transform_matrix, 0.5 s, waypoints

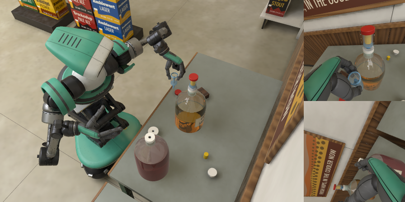R 493 -136 377, 12 98 17, 94 -6 -34, 96, tips 15 -12 123, 21 106 124, 4 106 125, -13 107 122, -28 104 102. L 466 284 279, 26 -32 -91, -74 -67 3, 29, tips 16 -23 124, 23 -66 125, 6 -68 125, -10 -42 56, -22 -42 51. Base. Camera 1073 -399 1252, -47 40 -79, 70 71 -5
right matrix: 0.323 0.938 0.124 0.493 -0.206 -0.058 0.977 -0.136 0.924 -0.341 0.174 0.377; gripper: 0.096; thumb: 0.015 -0.012 0.123; index: 0.021 0.106 0.124; middle: 0.004 0.106 0.125; ring: -0.013 0.107 0.122; little: -0.028 0.104 0.102
left matrix: 0.622 -0.740 0.257 0.466 -0.667 -0.672 -0.321 0.284 0.411 0.028 -0.911 0.279; gripper: 0.029; thumb: 0.016 -0.023 0.124; index: 0.023 -0.066 0.125; middle: 0.006 -0.068 0.125; ring: -0.010 -0.042 0.056; little: -0.022 -0.042 0.051
base: 0.000 0.000 0.000

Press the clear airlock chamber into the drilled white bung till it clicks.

left matrix: 0.349 -0.926 0.143 0.534 -0.832 -0.376 -0.407 0.116 0.431 0.023 -0.902 0.352; gripper: 0.014; thumb: 0.016 -0.040 0.120; index: 0.022 -0.058 0.123; middle: 0.006 -0.059 0.122; ring: -0.011 -0.043 0.056
